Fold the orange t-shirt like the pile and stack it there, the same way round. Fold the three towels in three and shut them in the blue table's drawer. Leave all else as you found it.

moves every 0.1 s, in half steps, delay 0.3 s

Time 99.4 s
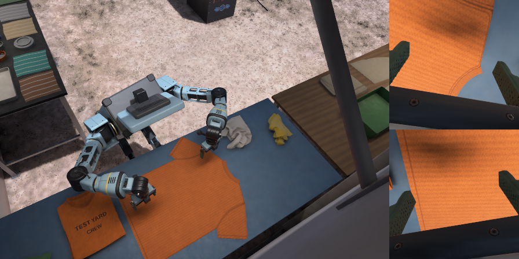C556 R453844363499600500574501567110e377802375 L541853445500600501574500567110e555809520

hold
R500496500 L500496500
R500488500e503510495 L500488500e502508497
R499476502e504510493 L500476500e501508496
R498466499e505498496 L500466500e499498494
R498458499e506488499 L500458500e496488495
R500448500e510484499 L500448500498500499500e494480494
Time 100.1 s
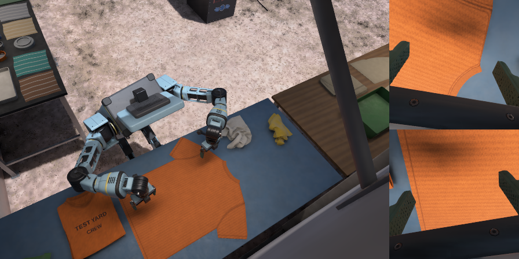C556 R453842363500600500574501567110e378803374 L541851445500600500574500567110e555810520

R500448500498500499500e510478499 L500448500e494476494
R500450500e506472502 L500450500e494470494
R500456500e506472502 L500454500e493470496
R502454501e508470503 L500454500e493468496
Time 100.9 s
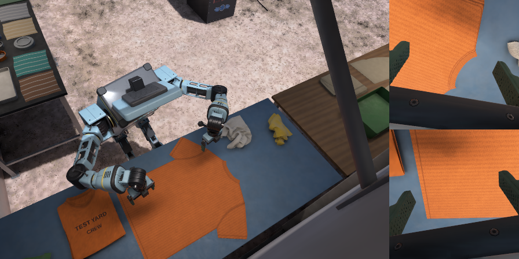C556 R453821363500600499574500567110e381794374 L541830445500600500574500567110e553800518

R500456500e503464507 L500456500498500499500e491464499
R500456500e502462508 L500454500e490462501
R499456502e503462509 L499456502e488460500
R499454502e503462509 L499452502e487458498
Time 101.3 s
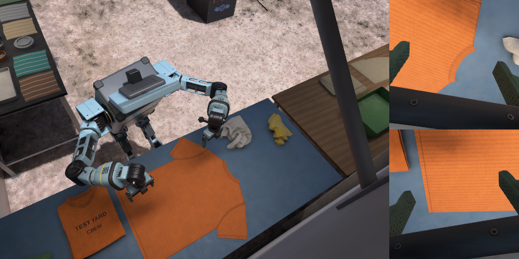C556 R452811363500600499574500567110e382787376 L541820445500600499574500567110e551793517

R500460500498500499500e502466511 L500458500e486462500
R500462500e504466512 L500462500e484464499
R500460500500500500500e506466516 L500462500e481466500
R500470500e508470517 L500472500e478470500
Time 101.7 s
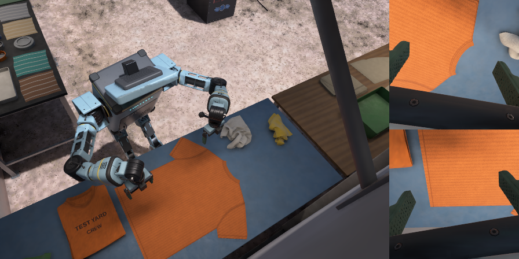C556 R452801363501600499574500567110e383778378 L540809445500600499574500567110e549784517

R501482498502500501500e507476519 L501482498502500501500e476474501
R501498498e508492513 L501496498e482494495
R501508498501500503500e507506504 L501506498502500501500e492510495
L502510501
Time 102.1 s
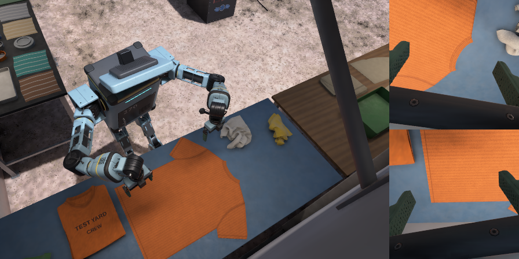C556 R452793363501600499574500567110e384771381 L540802445500600499574500567110e545776517

R501494498
hold
hold
R494494501500506500500 L501492506500506500500
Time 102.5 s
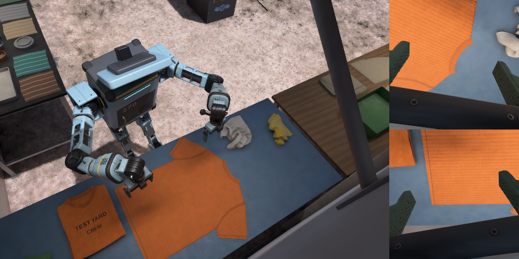C556 R453795363499600500574501567110e385771383 L541804445499600501574500567110e542777517

R489490502500514500500 L505486511500512500500e507482512
R482484505501524498500e479486498 L510480518501518498500e510470521
R478482507500530500500e475480498 L510474525501524498500e511466527
R476478508500532500500e474480500 L510472525500528500500e509466530
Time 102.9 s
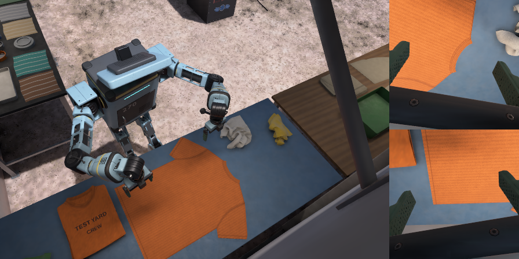C556 R452794363499600500576501565110e385771383 L541802446499600500576500565110e543777517

R476482508500532500500e474486500 L512476525500526500500e509468530
R477480506500532500500e476484501 L512474525500526500500e508466532
R477482506500532500500e476486501 L511474527500526500500e506468530
R477480506501532498500e476484501 L511472527500526500500e504466531
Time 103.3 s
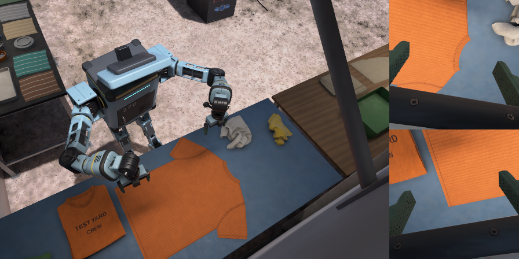C556 R447790364499600500589501546110e380768382 L543798451500600501587500550110e545770522

R477482506500532500500e476484501 L511474527500526500500e502468530
R477482506500532500500e477486502 L512476525500528500500e502470530
R477480506500532500500e476486503 L512476525500528500500e500470529
R476482508500532500500e476484503 L511474527500526500500e500470529
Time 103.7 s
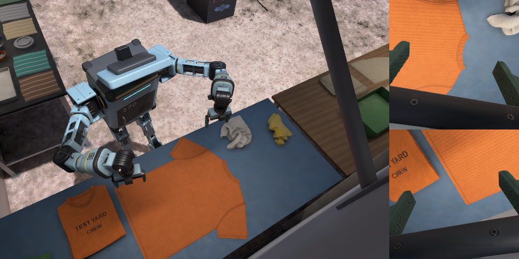C556 R442787365500600500597500523110e374764382 L546792457500600501595500532110e546763529

R477482506500532500500e476484503 L511474527500526500500e499470528
R477482506500532500500e478486505 L511476527500526500500e499472528
R477480506501532498500e478484505 L512474525500526500500e497470527
R476482508501532498500e478484505 L514476526500526500500e497474527
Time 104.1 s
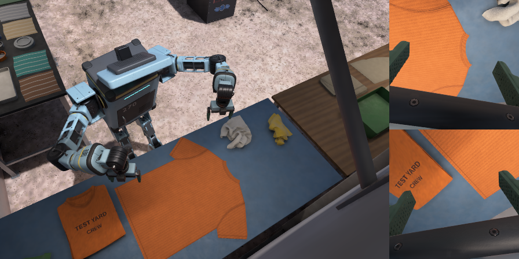C556 R437783367500600499600500498110e369761383 L548787462500600500599500511110e546756535

R477482506500532500500e478486505 L512476525500526500500e497482522
R477480506500532500500e478482507 L511472527500526500500e497480522
R477484506502532501500e478484507 L511476527500526500500e496480524
R477482506500532500500e478484507 L512474525498526499500e496484524
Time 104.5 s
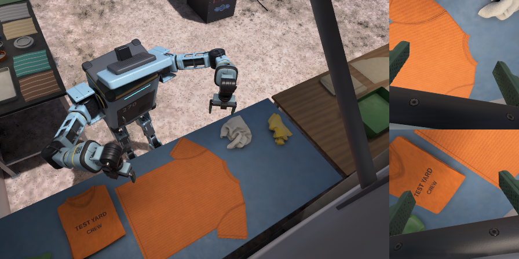C556 R432779368500600500597500474110e364758383 L551782468500600500600500491110e545750541

R477482506500532500500e478486507 L512476525501526498500e496484521
R477480506500532500500e478486507 L511476527501528498500e492478519
R477482506500532500500e480484508 L511478527500526500500
R481486507500526500500e483486508 L508478520500520500500
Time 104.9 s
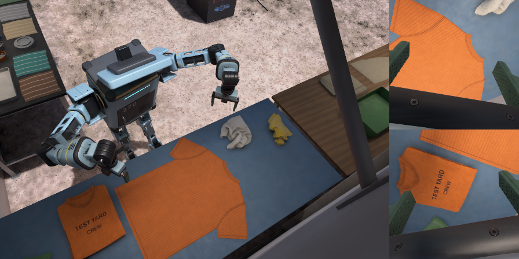C556 R427775369500600500587500452110e359755385 L553776473500600500596500472110e545747546

R488492504500518500500e487492506 L507486514500514500500
R494496501 L506494506500508500500
R497498501500502500500
L500500500
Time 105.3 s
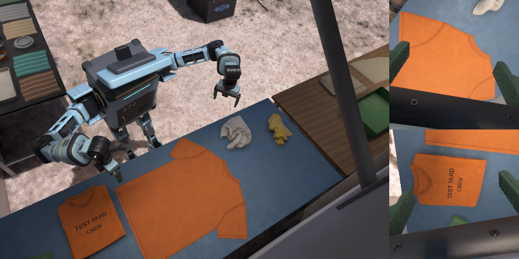C556 R422772371500600499575500434110e355751386 L556772479500600500589500455110e544743550

R500498500
B499500499
B496500489
B489501472
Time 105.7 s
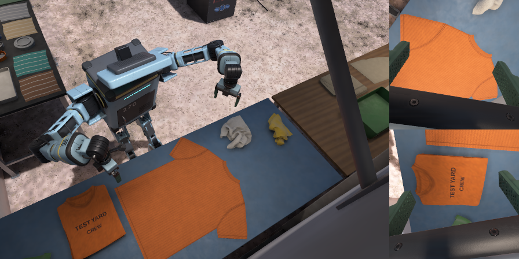C556 R421771371500600499573499432110e354751387 L556771479500600500588500453110e544743551

B483503455
B479504446
B479503447
B484502458
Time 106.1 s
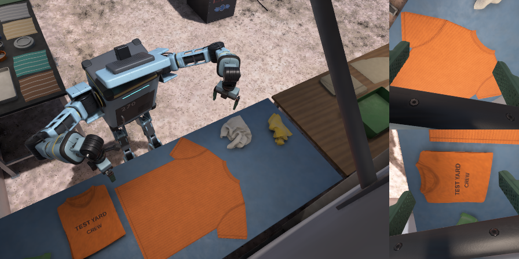C556 R413772372500600500570500428110e348751391 L553772473500600500586500449110e544743547

B491501475
hold
hold
hold
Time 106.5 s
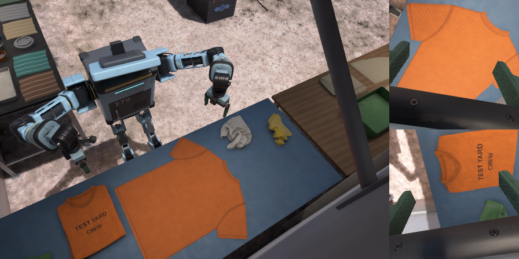C556 R387771382500600499559499419110e326751409 L540771462500600500578499437110e543743535

hold
hold
hold
hold
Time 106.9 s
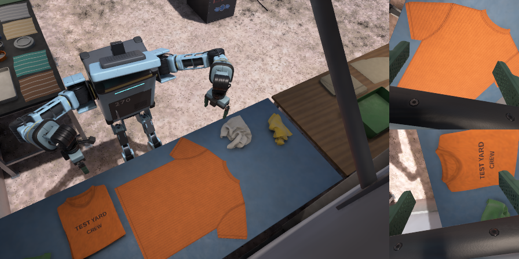C556 R387771382500600499558500419110e324751411 L541771461500600500577500437110e543744533

hold
R501506498 L501506498e503510495
R501520498502500501500e502516494 L501522498502500501500e514542483
R502538497503500502500e500532488 L502540497503500502500e522576474
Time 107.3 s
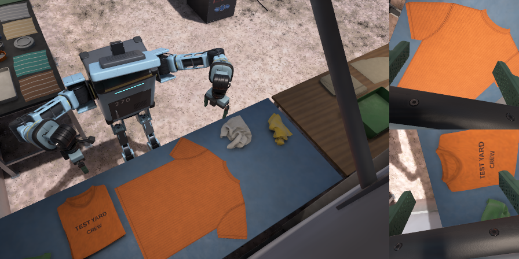C556 R387771382500600499558499419110e324751411 L541771461500600500577500437110e543743533

R503548495e499544487 L503550495e523580477
R501552498e495548489 L501552498e518564490
R499548502e493546493 L499546502e514550497
R498542503e496546492 L498542503e510546499
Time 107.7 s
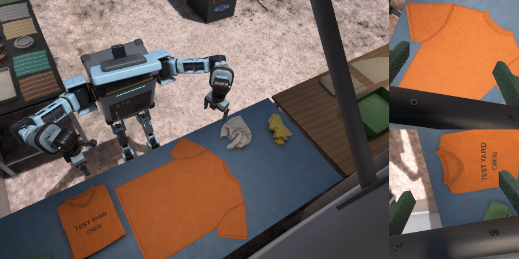C556 R388778381499600501559502419110e324755410 L541778460499600501577502436110e546752530

R499540502e497546493 L499540502e508544498
R499542502e496544495 L499542502e507544500
R499540502e498542496 L499540502e507542500
R499536502e498540496 L499534502e506540499
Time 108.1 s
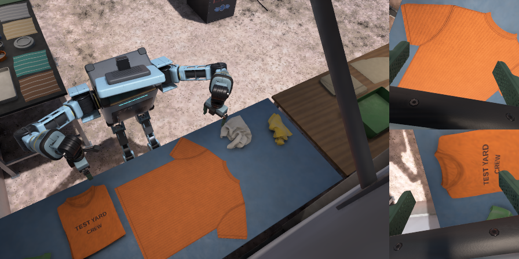C556 R388790381499600501558501419110e323768407 L541790460499600501577501437110e549768529

R499532502e498538496 L499532502e504536501
R500530500498500499500e498534499 L500532500498500499500e504534501
R500534500e497536498 L500534500e504536501
R499532502e498534499 L499532502e503534499
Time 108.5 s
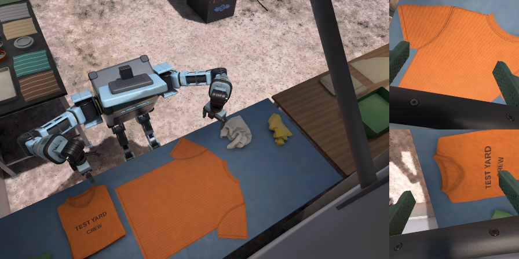C556 R387797381499600501558501419110e323775407 L541797460499600501577501436110e551774529

R499526502e501534498 L499524502e501532498
R499518502e501530498 L499518502e501528498
R499506502498500499500 L499506502498500499500
L500500500
